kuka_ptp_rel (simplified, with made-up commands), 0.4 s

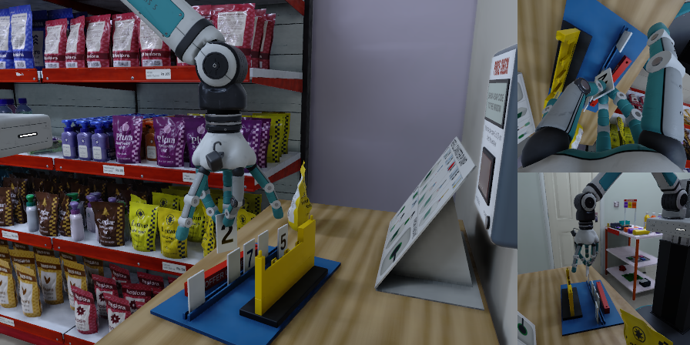R joints -1 42 90 0 48 -134, 654 10 156, 0 1 -100, -70 71 0, 2, tips 0 -8 146, 91 -30 145, 6 7 147, -6 7 147, -90 -29 145. Torso joints 727. Base. Camera 844 -617 380, -20 96 -22, 98 21 0

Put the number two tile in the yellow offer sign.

PTP_REL {A1 -1.14, A2 3.19, A3 -6.60, A4 0.50, A5 3.42, A6 40.04}
GRIP(0.0)
SET_index({index_x -2.8, index_y 1.1, index_z 1.6})
SET_little({little_x 0.6, little_y -0.3, little_z 1.1})
